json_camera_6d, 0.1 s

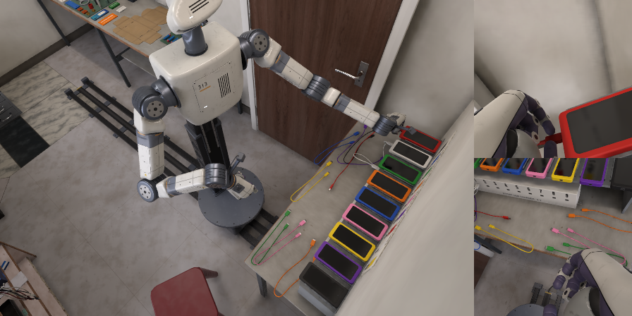R 39 88 1187, 13 -17 98, 72 69 2, 11, tips 17 29 107, 17 66 108, 6 43 74, -10 40 66, -22 39 60. L 762 -130 1404, 46 46 76, -50 84 -20, 1, tips 14 -37 105, 18 -60 110, 6 -45 62, -10 -43 56, -22 -42 51. Base. Camera 2104, -10 -54 -84
{"right": {"position": [0.039, 0.088, 1.187], "rotation": [0.679, -0.703, -0.210, 0.723, 0.691, 0.022], "gripper": 0.011, "thumb": [0.017, 0.029, 0.107], "index": [0.017, 0.066, 0.108], "middle": [0.006, 0.043, 0.074], "ring": [-0.010, 0.040, 0.066], "little": [-0.022, 0.039, 0.060]}, "left": {"position": [0.762, -0.130, 1.404], "rotation": [0.733, 0.292, -0.614, -0.503, 0.841, -0.201], "gripper": 0.001, "thumb": [0.014, -0.037, 0.105], "index": [0.018, -0.060, 0.110], "middle": [0.006, -0.045, 0.062], "ring": [-0.010, -0.043, 0.056], "little": [-0.022, -0.042, 0.051]}, "base": [0.000, 0.000, 0.000]}

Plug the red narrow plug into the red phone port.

{"right": {"position": [0.039, 0.088, 1.188], "rotation": [0.679, -0.703, -0.210, 0.723, 0.691, 0.022], "gripper": 0.011, "thumb": [0.017, 0.029, 0.107], "index": [0.018, 0.066, 0.108], "middle": [0.006, 0.043, 0.075], "ring": [-0.010, 0.040, 0.066], "little": [-0.021, 0.039, 0.060]}, "left": {"position": [0.763, -0.131, 1.405], "rotation": [0.732, 0.293, -0.616, -0.505, 0.840, -0.200], "gripper": 0.010, "thumb": [0.015, -0.029, 0.105], "index": [0.017, -0.068, 0.109], "middle": [0.006, -0.044, 0.065], "ring": [-0.010, -0.042, 0.058], "little": [-0.022, -0.041, 0.053]}, "base": [0.000, 0.000, 0.000]}
